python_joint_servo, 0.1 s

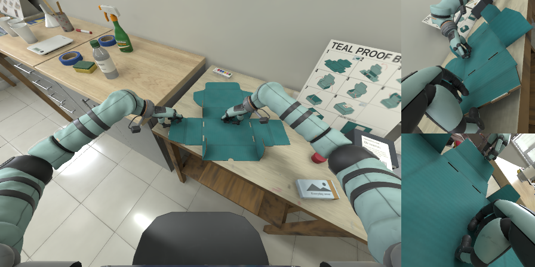R joints 51 41 -38 83 106 -81 -22, 534 -131 -4, 0 1 -100, 19 98 1, 3, tips 14 29 87, 15 52 87, 5 36 61. L joints 46 48 -38 98 104 -63 -18, 504 110 30, 7 -22 -97, -29 93 -23, 13, tips 14 -21 91, 14 -57 91, 5 -36 62. Torso joints 231. Base. Head 0 48. Camera 140 2 504, 56 0 -83, 0 -100 0
right.servo_j([0.896, 0.709, -0.661, 1.441, 1.847, -1.418, -0.391])
right.gripper.move(0.003)
right.move_thumb(0.014, 0.029, 0.087)
right.move_index(0.015, 0.052, 0.087)
right.move_middle(0.005, 0.036, 0.061)
left.servo_j([0.797, 0.839, -0.667, 1.710, 1.820, -1.106, -0.323])
left.gripper.move(0.013)
left.move_thumb(0.014, -0.021, 0.091)
left.move_index(0.014, -0.057, 0.091)
left.move_middle(0.005, -0.036, 0.062)
torso.move(0.231)
base.move(0.000, 0.000, 0.000)
head.move(0.001, 0.836)

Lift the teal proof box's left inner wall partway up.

right.servo_j([0.885, 0.700, -0.666, 1.425, 1.835, -1.413, -0.409])
right.gripper.move(0.011)
right.move_thumb(0.014, 0.023, 0.091)
right.move_index(0.014, 0.056, 0.091)
right.move_middle(0.005, 0.037, 0.061)
left.servo_j([0.761, 0.853, -0.631, 1.705, 1.862, -1.091, -0.390])
left.gripper.move(0.011)
left.move_thumb(0.015, -0.023, 0.090)
head.move(0.002, 0.836)
